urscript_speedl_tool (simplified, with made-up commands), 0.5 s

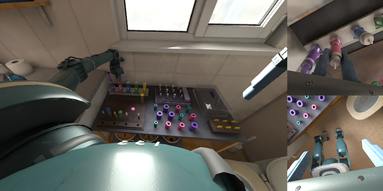R 267 138 105, 0 100 0, 85 0 -53, 110. L -201 480 627, 0 100 0, 73 1 -68, 25. Base. Head 32 47. Camera 605, 0 73 68, 100 0 0

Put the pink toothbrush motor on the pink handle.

right: speedl(in_tool([0.000, 0.000, 0.000, 0.00, 0.00, 0.00]), a=5)
right: rq_move(0)
left: speedl(in_tool([0.001, -0.001, 0.010, 0.00, 0.00, 0.00]), a=5)
left: rq_move(202)
set_base([0.000, 0.000, 0.000])
set_head([0.00, 0.00])
